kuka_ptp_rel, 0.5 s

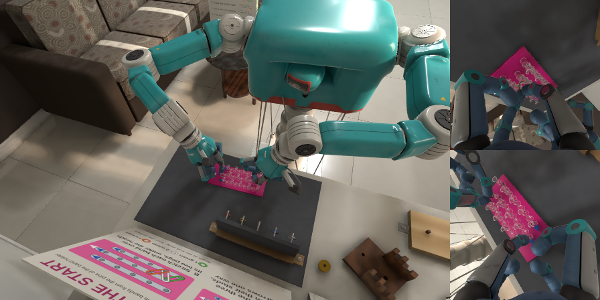R joints 65 68 -49 105 -74 72 -40, 474 -209 40, 3 52 -85, -3 -85 -52, 6, tips 0 0 123, 20 0 91, 0 19 91, -19 0 91. L joints 92 21 -67 80 -90 68 80, 475 -108 42, 4 -46 -89, 100 6 1, 0, tips 0 3 120, 19 0 91, 0 -8 122, -19 0 91. Torso joints 291. Base. Camera 831 -58 649, -56 -21 -80, -27 96 -6

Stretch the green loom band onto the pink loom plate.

R: GRIP(6.6)
L: PTP_REL {A1 2.95, A2 1.10, A3 -3.79, A4 8.44, A5 -7.59, A6 -1.60, A7 -16.84}
